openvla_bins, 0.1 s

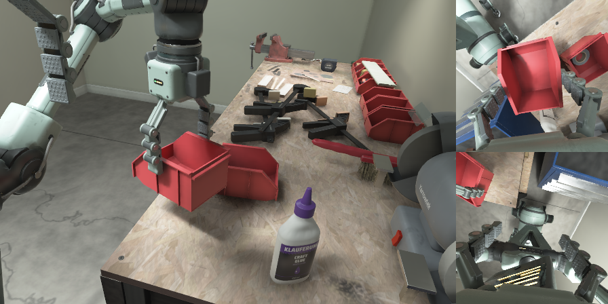R -187 -22 266, -6 86 50, -24 47 -85, 116. L -80 5 527, -6 87 50, 60 -37 71, 102. Camera 1317, 6 -86 -50

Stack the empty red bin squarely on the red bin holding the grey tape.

128 128 128 128 128 128 255 131 124 129 127 136 133 211
